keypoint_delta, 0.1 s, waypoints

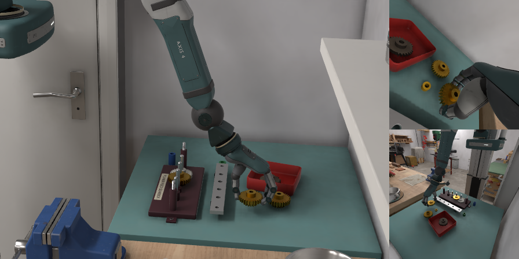R 160 730 1404, 0 100 0, 98 0 -18, 47, tips 15 14 125, 21 76 125, 4 76 125. Camera 775, 1 37 93, 100 -3 0

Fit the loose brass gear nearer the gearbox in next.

R460440511514500496486500501t501517498i499489498m500494499
